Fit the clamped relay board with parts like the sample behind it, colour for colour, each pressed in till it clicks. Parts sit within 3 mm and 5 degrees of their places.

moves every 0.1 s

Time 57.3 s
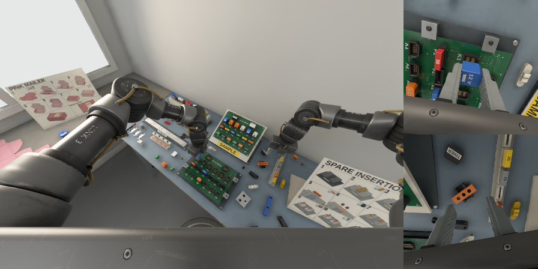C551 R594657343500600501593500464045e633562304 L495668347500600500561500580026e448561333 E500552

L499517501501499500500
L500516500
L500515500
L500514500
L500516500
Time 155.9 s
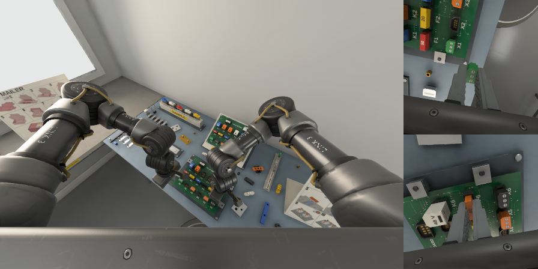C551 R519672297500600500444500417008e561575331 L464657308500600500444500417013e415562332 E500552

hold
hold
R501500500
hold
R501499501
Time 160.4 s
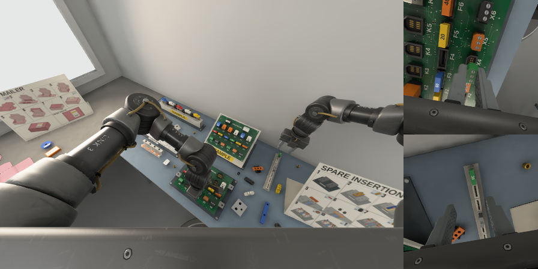C551 R611657351500600501584500446045e635556304 L496669299500600500444500417013e453571331 E500552

L500520500
R499500500 L500517500
L499515500
L500515500
L500513500
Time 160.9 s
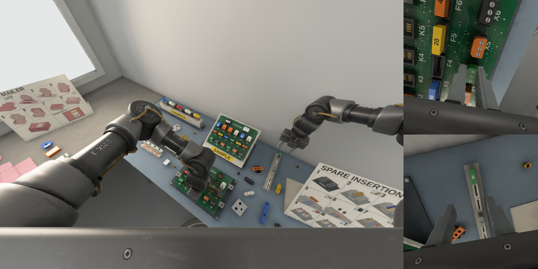C551 R611657351500600501584500447045e635557304 L497675299500600500444500417013e452577330 E500552

L500514500
hold
hold
L500511500
L500508500
L500503500
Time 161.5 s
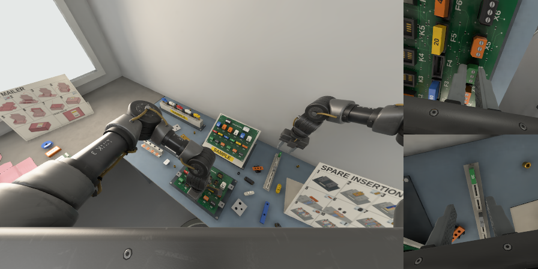C551 R611657351500600501585500447045e635557304 L497675299500600500444500417013e452577330 E500552

L500498500
L500497500
hold
hold
hold
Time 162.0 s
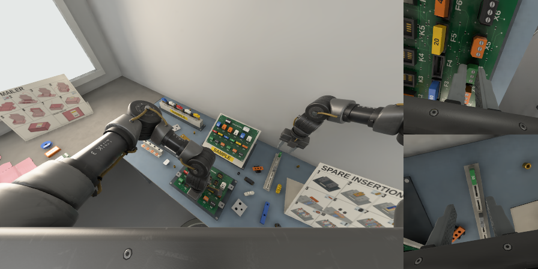C551 R611657351500600501585500447045e635556304 L497674299500600500444500417013e452577329 E500552

hold
hold
L500497500500500500510
hold
hold
hold
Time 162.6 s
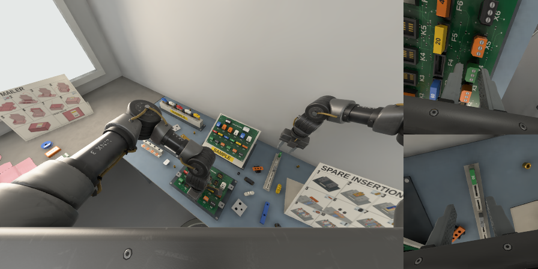C551 R611657351500600501584500447045e635556304 L497674299500600500444500417023e452576330 E500552

L499498500
L499493500
L498483501500499500500e501484504
L497471502500497500500
L490464508500491500521
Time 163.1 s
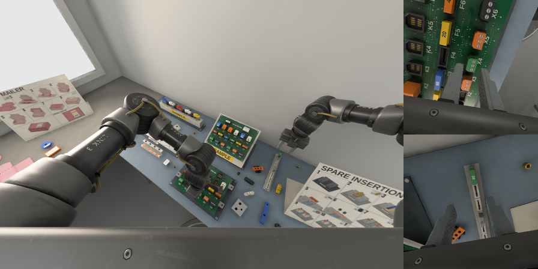C551 R611657351500600501584500447045e635557304 L496666299500600500446500416023e452571331 E500552

L480465516500483500500
L466475527500472500500
L455487536500462500500
L447495542499455500500
L444499545500452500500e430491496
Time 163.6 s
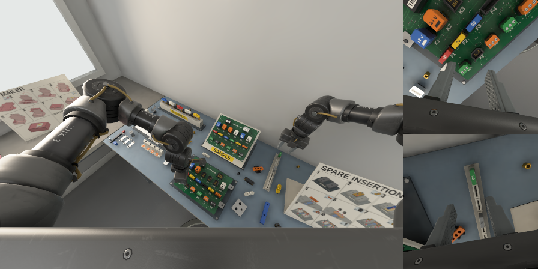C551 R611657351500600501585500447045e635557304 L480657313500600500492500400044e429562334 E500552

L444500546500451500500e433492491
L444500546500451500500e437493487
L447500544500453500500e445496485
L451500540500458500500e455497485
L461500532500466500500e468497488
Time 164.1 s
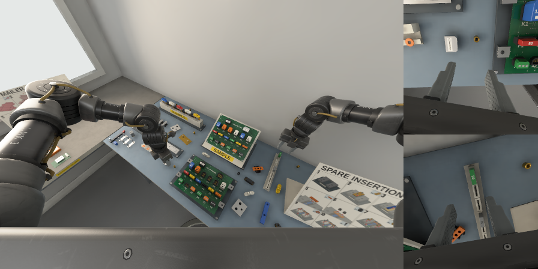C551 R611657351500600501584500447045e635557304 L451657336500600500570500428044e400559328 E500552

L472499523500476500500e481498492
L485499513500486501500
L494500505
hold
hold
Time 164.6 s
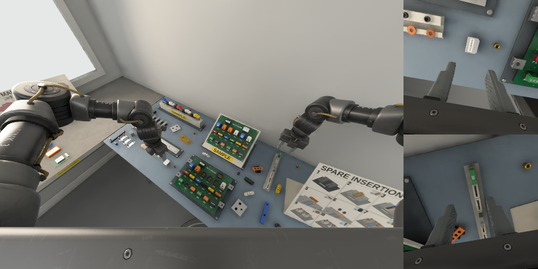C551 R611657351500600501585500447045e635557304 L446657340500600500581500442044e395558326 E500552

hold
R503506502500500500476 L501506501501500500492
R507515505500501500500 L502513503
R511528508 L504524505
R512537509500502500500 L504532507
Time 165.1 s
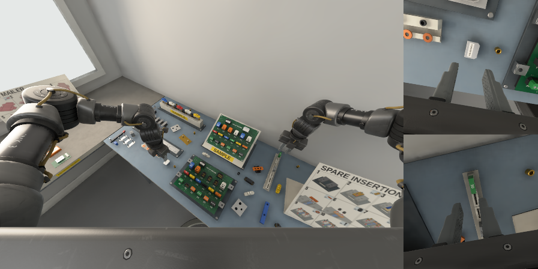C551 R614664353500600500584500446021e633560305 L447664342500600500581500442036e397562327 E500552

R510539507 L504539506
R506534505500501500500 L503540505500500499500
R502523502 L502535502
R501513500 L500526501
L500516500
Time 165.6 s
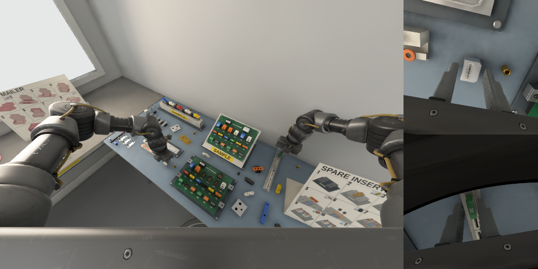C551 R616677355500600500583500445021e628569308 L448680344500600500581500442036e401574326 E500552

L500509500
R500500500
hold
hold
R500500500500500500479 L500500500500500500463
Le502497502
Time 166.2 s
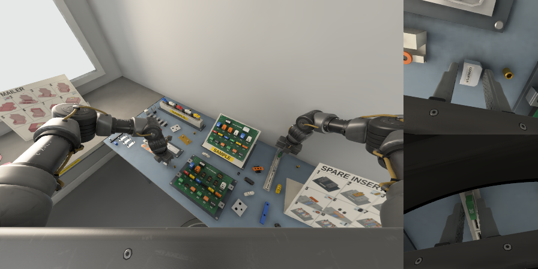C551 R616677355500600500583500445021e628570308 L448681344501600500581500442036e402576325 E500552

Re499497502
L500499500
hold
R499499500
hold
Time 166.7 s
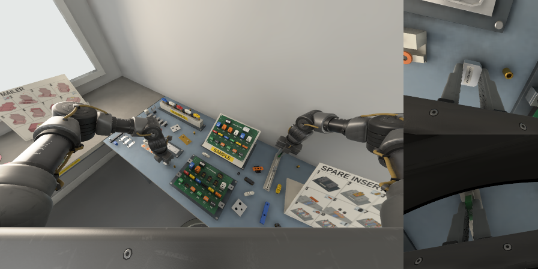C551 R616677355500600500583500445008e628569308 L448681343500600500581500442023e402575326 E500552

hold
hold
R500494500 L500494500
R500486500 L500486500
R498473499500499500500 L500473500
R496463498499497500500 L500462499500501500500
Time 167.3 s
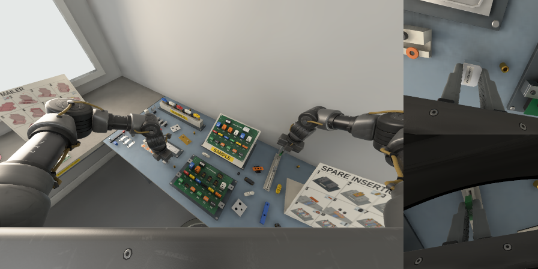C551 R616670355500600500584500445008e630566307 L448674343500600500581500442023e401572326 E500552

R488456494500490500500 L502455498500505500500
R477456490500481500500 L506456495500512500500e498467505
R462462483500468500500e504474500 L511465492500523500500
R451471479499458500500e496476506 L517476488500533501500
R442478475499451500500 L521488485500542501500
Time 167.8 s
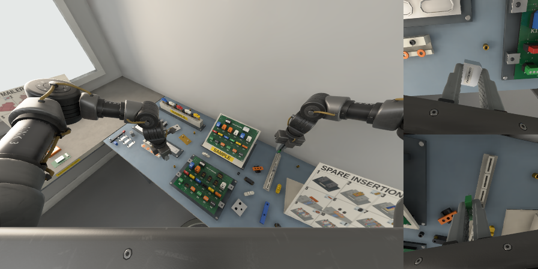C551 R600652348500600501599500489008e633553306 L453657340500600501556501417023e400558329 E500552

R439480474499448500500 L524496483499548500500
R437481473499447500500 L526500481499552500500
R437481472500446500500e471485524 L527500480500553500500e526496508
R438482472500446500500 L527500481500552500500e528494508
R440482473499446500500 L526500481500552500500e529495507
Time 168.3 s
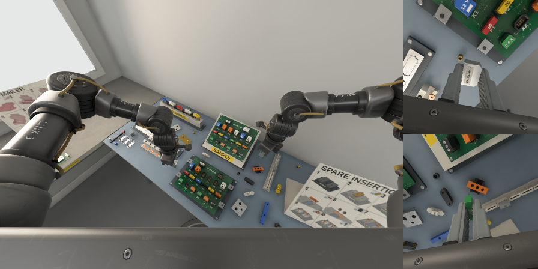C551 R570643335501600501570499572008e622546316 L466657331500600500473500404023e412556332 E500552

R448485477499447500500 L526500481500552500500e531496506
R458488482499448500500 L526500480500553500500e532496505
R473492488500452500500 L527500480500553500500e531495505
R485495493500458501500 L527500480500553500500e534497503
R495498497500469501500 L527500481500553500500e535496502
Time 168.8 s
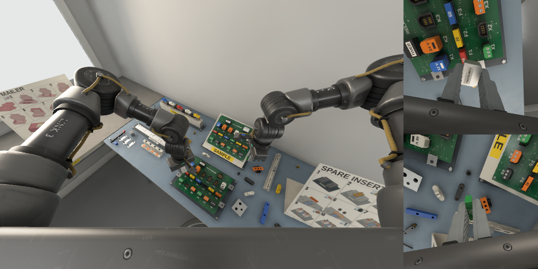C551 R555639328500600501503499600008e609541324 L477658322500600500412500452023e428554335 E500552

R499499500500479500500 L528498481500553500500e535495501
R500501500500490500500 L526500481500552500500e534495500
R499499500500496500500 L526499481500553500500
L526500481500553499500
L527500480499553499500
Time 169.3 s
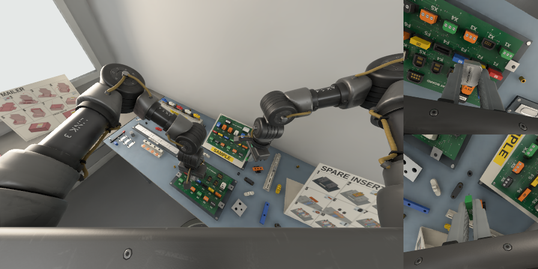C551 R554639328500600500483500599008e608541324 L490657313500600500408500538023e445552334 E500552

L526500480500553500500
L526499482500552500500e529506494
L524500483500548500500e525509494
R500500500 L520500485500541500500e516513496
L514500489500531500500e513511496
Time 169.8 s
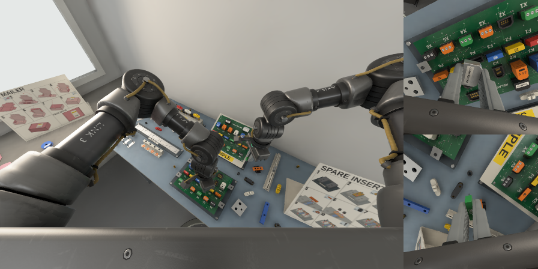C551 R554638328500600500484499599008e608541324 L503657304500600500471500596023e459554332 E500552

L510500493500520500500e510505497
L505500496500510500500
hold
hold
hold
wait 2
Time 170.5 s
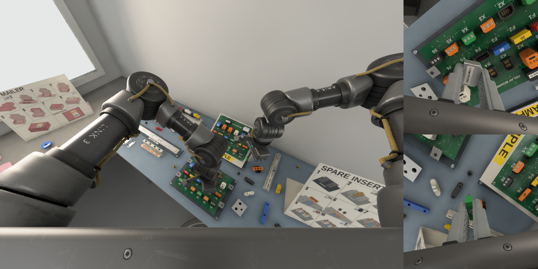C551 R554638328500600500484499599008e608541324 L504657303500600500484500599023e462555331 E500552

B498500503
B492500512
B483500525
R498499498 B475499538
L497498497 B467499549
